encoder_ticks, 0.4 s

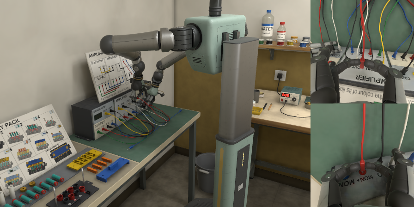R joints 72 8 -115 50 -38 10 29, 642 -22 37, 13 32 -94, -36 90 25, 9, tips 0 -14 128, 23 78 145, 0 13 131, -23 77 145. L joints 86 45 -109 113 -60 -23 78, 508 185 179, 26 -7 -96, -23 96 -13, 5, tips 0 12 128, 23 -77 145, 0 -11 131, -23 -78 145. Torso joints 930. Base. Camera -891 1245 815, 70 -61 -36, -66 -75 -3
2863,2141,735,2613,1617,2157,2374,9,0,-14,128,23,78,145,0,13,131,-23,77,145,3031,2557,804,3337,1363,1786,2940,5,0,12,128,23,-77,145,0,-11,131,-23,-78,145,930,0,0,2048

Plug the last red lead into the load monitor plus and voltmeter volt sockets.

2864,2151,739,2632,1616,2144,2381,12,0,-16,128,23,78,145,0,14,130,-23,77,145,3031,2557,804,3339,1362,1785,2941,0,0,4,123,23,-78,145,0,4,122,-23,-77,145,930,0,0,2048
